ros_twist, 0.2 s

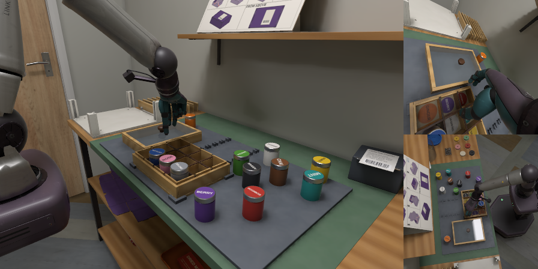R 494 107 122, -2 0 -100, 70 71 -2, 68, tips 15 5 124, 24 88 126, 6 88 125, -10 40 66, -21 39 60. Base. Camera 93 -549 394, 59 72 -37, 77 -64 -1

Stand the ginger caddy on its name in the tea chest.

twist: {linear: {x: 0.209, y: 0.169, z: 0.002}, angular: {x: 0.00, y: 0.00, z: 0.00}}
gripper: {position: 0.069}
thumb: {thumb_x: 0.000, thumb_y: 0.000, thumb_z: 0.000}
index: {index_x: 0.000, index_y: 0.000, index_z: 0.000}
middle: {middle_x: 0.000, middle_y: 0.000, middle_z: 0.000}
ring: {ring_x: 0.000, ring_y: 0.000, ring_z: 0.000}
little: {little_x: 0.000, little_y: 0.000, little_z: 0.000}
cmd_vel: {linear: {x: 0.000, y: 0.000}, angular: {z: 0.00}}
